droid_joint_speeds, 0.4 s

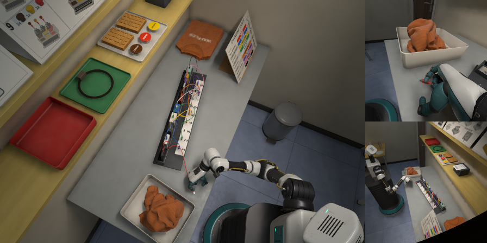R joints 6 30 119 63 -82 2, 415 -197 21, -21 41 -89, 88 47 0, 27, tips 15 13 110, 21 67 119, 6 43 74, -10 40 66, -22 39 60. Torso joints 316. Base. Camera 471 79 1352, 7 -45 -89, -98 -19 2

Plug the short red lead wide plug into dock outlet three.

[0.00, -0.02, -0.01, -0.02, 0.00, -0.02, 0.70, 0.000, 0.000, 0.000, 0.000, 0.002, 0.002, 0.000, 0.000, 0.000, 0.000, 0.000, 0.000, 0.000, 0.000, 0.000, 0.000, 0.000, 0.000, 0.000]
